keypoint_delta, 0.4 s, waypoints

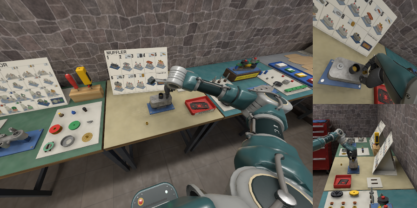R 63 438 457, -1 100 0, -1 0 100, 8, tips 15 31 124, 16 64 126, 6 44 74, -10 40 66, -22 39 59. Base. Head -16 49. Camera 547, 0 75 66, 100 0 0

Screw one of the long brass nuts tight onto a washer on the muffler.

R509501522501500503501500494t501500501i500498500m500500500r500499500l501501500 B500500499 E500500
